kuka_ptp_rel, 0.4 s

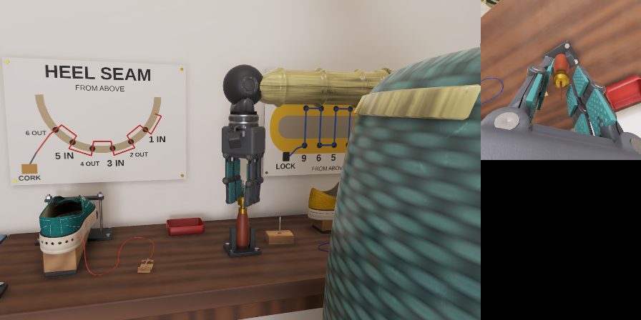R joints 110 22 89 111 110 90 -44, 580 95 128, 0 -1 -100, 73 68 -1, 31. Torso joints 416. Camera -180 319 315, 95 -27 -14, -27 -96 2

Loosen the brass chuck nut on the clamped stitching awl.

PTP_REL {A1 4.53, A2 -0.23, A3 -4.92, A4 0.26, A5 2.57, A6 -4.49, A7 44.28}
SET_torso({t1 0.9})
